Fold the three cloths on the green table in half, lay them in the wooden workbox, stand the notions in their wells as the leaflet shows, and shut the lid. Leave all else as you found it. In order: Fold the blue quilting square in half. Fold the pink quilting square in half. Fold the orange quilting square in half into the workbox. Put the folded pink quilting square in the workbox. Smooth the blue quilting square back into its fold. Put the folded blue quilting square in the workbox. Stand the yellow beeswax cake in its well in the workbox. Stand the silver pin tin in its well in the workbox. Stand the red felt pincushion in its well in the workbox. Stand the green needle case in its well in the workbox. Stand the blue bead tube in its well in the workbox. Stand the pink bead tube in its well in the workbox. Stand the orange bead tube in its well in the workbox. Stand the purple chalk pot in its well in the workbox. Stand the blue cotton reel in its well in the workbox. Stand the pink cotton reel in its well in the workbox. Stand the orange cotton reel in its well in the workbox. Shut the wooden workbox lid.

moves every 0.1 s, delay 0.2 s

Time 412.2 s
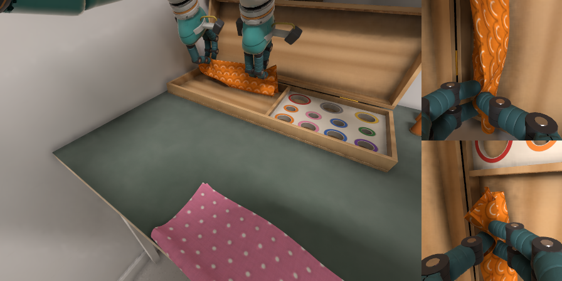C542 R528547367527587540451549428000t500493647i512505648m488506648e549469284 L495547387527588539450548427000t500493642i512481645m488482645e446496296 E510542

R493512490494500504500 L492510489494500504500
R493511490494500504500 L493510490494500504500
R493509491495500504500 L494509491494500504500
R494508491495500504500 L495508491495500503500
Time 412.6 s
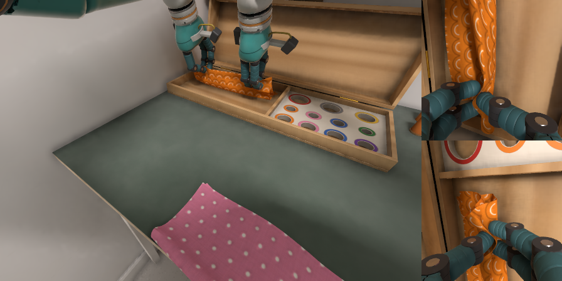C542 R525552362522592532448539424000t500493647i512505648m488506648e548472283 L492551382521592532448538424000t500493642i512481645m488482645e446496296 E510542

R494508491495500503500 L494507490495500503500
R493507491496500503500 L493507491496500503500
R493506491496500503500 L493506491496500503500
R495505491496500502500 L494506491496500502500
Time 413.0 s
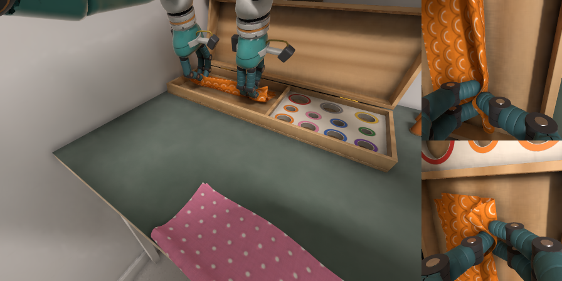C542 R522556358517595525446530421000t500493647i512505648m488506648e547474283 L489555378517596524446530421000t500493642i512481645m488482645e447496296 E510542

R495505492497500502500 L495504492497500502500
R495504493497500502500 L495504494497500502500
R496503494 L496504495
R498502496499500501500 L498502497499500501500
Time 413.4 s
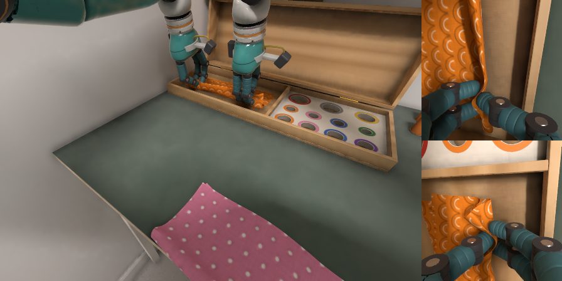C542 R519558354513597520445524420000t500493647i512505648m488506648e548476283 L487557374513597519445524420000t500493642i512481645m488482645e446497296 E510542

R500501499
hold
hold
hold
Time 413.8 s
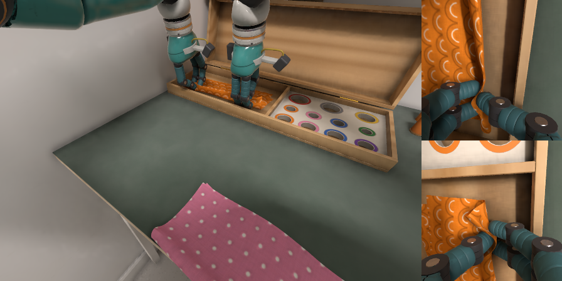C542 R519559353512598518445521419000t500493647i512505648m488506648e549476283 L485558373512598517445521419000t500493642i512481645m488482645e445498295 E510542

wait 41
R500499500i500491495m500490495 L501499500t500498499
R500498499t500505496i500498497m500496497 L501498501t500506501i500502500m500502500
R499497499t500493498i500509498m500508498 L502498502t500520504i500500501m500499501
R499497499t500485499i500515499m500514499 L502498503t500523503i500498501m500497501
Rt500483500i500516500m500516500 L502498503t500522502i500497501
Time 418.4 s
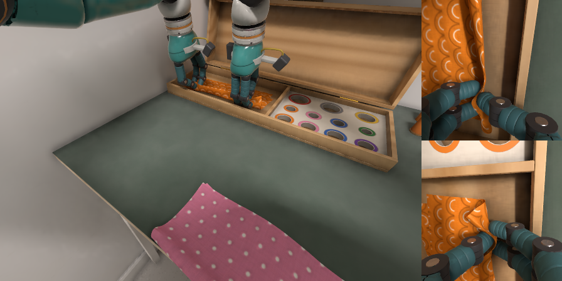C542 R518559353512598518445521419000t500494646i512505647m488506648e549476283 L486558373512598517445521419000t500495642i512481645m488482645e446498295 E510542

R500498499t500489501 L502498503t500516501i500498501
R498499498t500496500i500511501m500510500 L501499501t500513502
Ri500510502m500510501 Lt500511502
Ri500509502m500509501 L499500499t500510502
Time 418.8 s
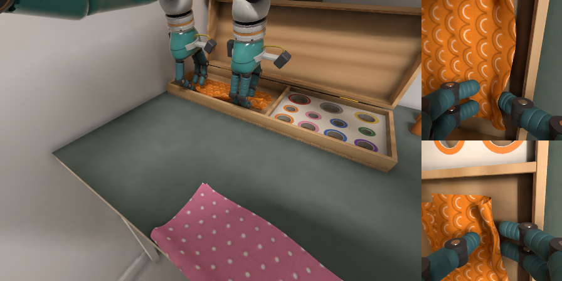C542 R519557353512598518445522420021t500478645i512516645m488516646e549475283 L487557374512598518445521419020t500516644i512479646m488480646e448495296 E510542

Rm500508501 Lt500511502
Ri500507501m500507501
Lt500510502
Ri500506501m500506502 Lt500510502
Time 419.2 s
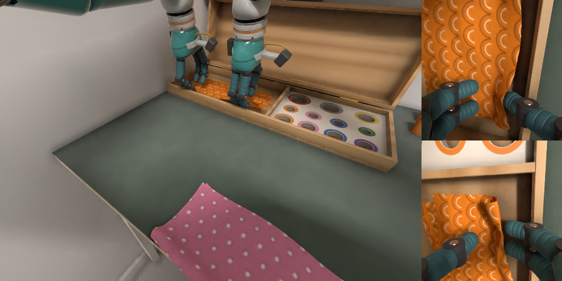C542 R519557353512598518445521419026t500478645i512521646m488521646e549474283 L487556375512598518445521420024t500520645i512479647m488480646e449494297 E510542

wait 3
R498498498501500499500 L498500498
R499494498502500498500m500505502 L498498498t500510502
R500489499503500498500i500504501m500504501 L498495499t500509502
R501486501503500498500i500499500m500499500 L498494499
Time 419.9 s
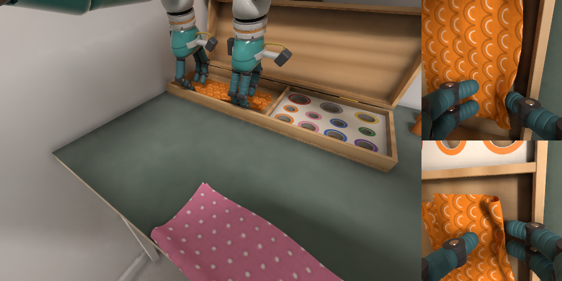C542 R519556353512598518445521420028t500478645i512523646m488523647e550474283 L487556375512598518444521420027t500523645i512479647m488480646e449494297 E510542

R503485503504500497500i500496500m500496499e504485502 L499492499t500506502
R504487503504500497500i500495499m500495499e504485501 L500492499t500503501
R507491504505500496500 L500491500t500501501
R510495507506500496500 L500490500501500499500t500497500
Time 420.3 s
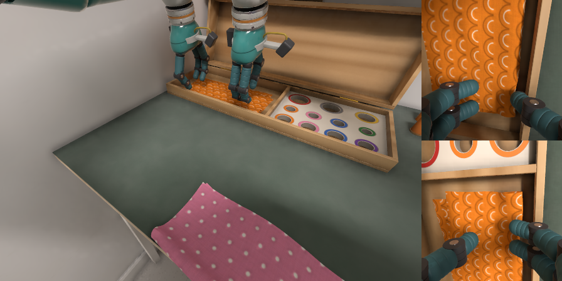C542 R519551353515596523446527421030t500478645i512525647m488525648e552469284 L487553375512598518445521420032t500528647i512479647m488480646e448494297 E510542

R512499509507500496500i500499500 L500492499502500498500t500494499
R513500510507500495500 L500493498503500498500t500494498
R513501509507500495500 L500493498503500498500
R511503508506500495500 L500492497503500497500
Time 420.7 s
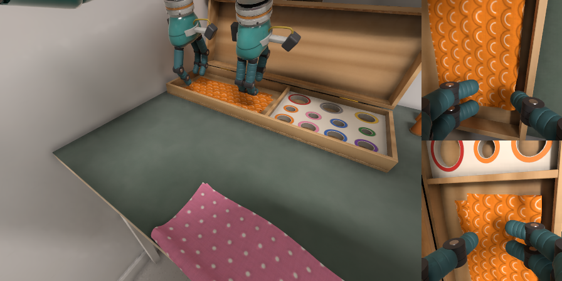C542 R523549356521593531447537423027t500478645i512522646m488521647e555466284 L487549375513597519445523420031t500527647i512479647m488480646e445495297 E510542

R509508506505500496500 L500493497503500497500t500499500
R507512505504500497500 L500493497504500498500
R505514503 L500494498503500498500
R503514502502500499500 L499495498502500498500
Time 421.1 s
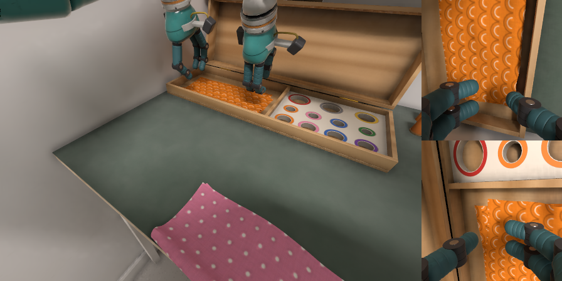C542 R528550360527588539450547427027t500478645i512521647m488521647e555466284 L487546374517596524446529421027t500523646i512479647m488480646e440499295 E510542

R502512502502500499500 L499496498502500499500
R502510502502500499500 L500497498502500499500
R501506501
L500500500
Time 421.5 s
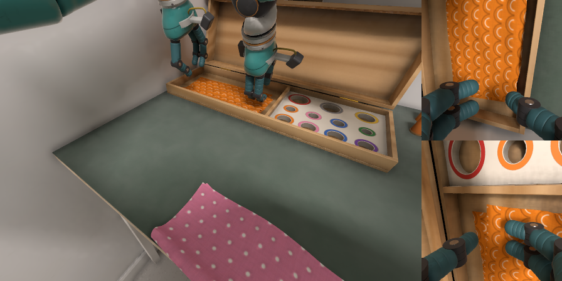C542 R530555361529586542451551429027t500478645i512521647m488521647e553471284 L487543373519594528447533422027t500523646i512479647m488480646e437502294 E510542

R500500500
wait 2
R500502500
R500503500
R500503500
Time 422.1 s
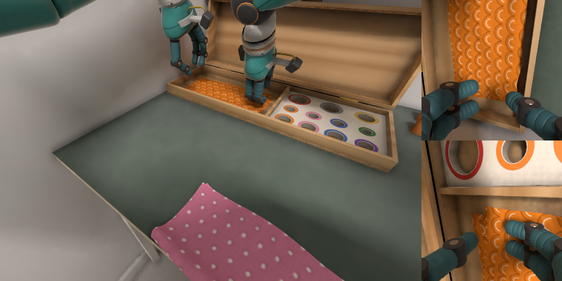C542 R530557361529586543451552430027t500478645i512521647m488521647e553472283 L487543373519594529447535423027t500523646i512479647m488480646e436503294 E510542

hold
R501501502
R501501504
R502500505
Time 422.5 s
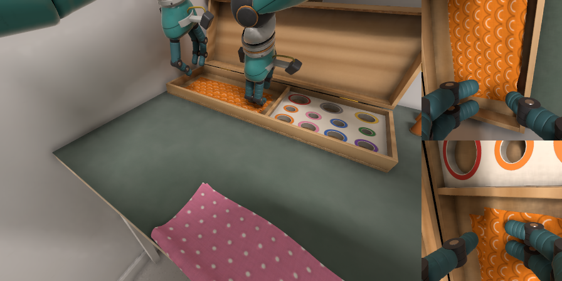C542 R530558361529586543451552430027t500478645i512521647m488521647e553473283 L487543373519594529447534423027t500523646i512479647m488480646e436503294 E510542

R502500506
R503500507
R502501506
R502500506
